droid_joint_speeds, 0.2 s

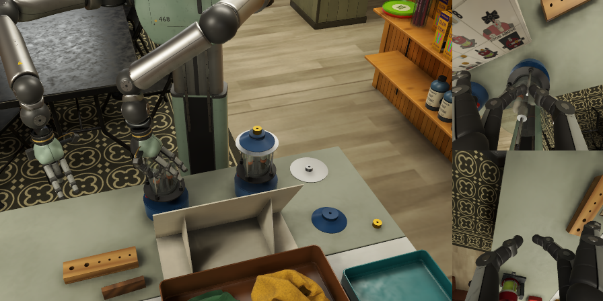R joints 96 51 -120 93 -65 3 90, 532 -353 203, 0 0 -100, 75 66 0, 15, tips 0 -17 145, 23 96 135, 0 16 147, -23 103 129. L joints 98 -10 -123 79 -63 13 -98, 500 -59 206, 2 10 -99, -13 -99 -10, 2, tips 0 11 145, 23 -93 137, 0 -8 147, -23 -91 137. Torso joints 904. Base. Camera 1528 268 1146, -77 -8 -63, -8 100 -2

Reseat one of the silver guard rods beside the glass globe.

[0.00, 0.00, 0.00, 0.00, 0.00, 0.00, 0.00, 0.88, 0.000, 0.000, 0.000, 0.000, 0.000, 0.000, 0.000, 0.000, 0.000, 0.000, 0.000, 0.000, 0.00, -0.01, -0.01, -0.05, 0.00, 0.03, -0.04, 1.00, 0.000, 0.000, 0.000, 0.000, -0.013, -0.010, 0.000, 0.000, 0.000, 0.000, 0.000, 0.000, 0.000, 0.000, 0.000, 0.00]
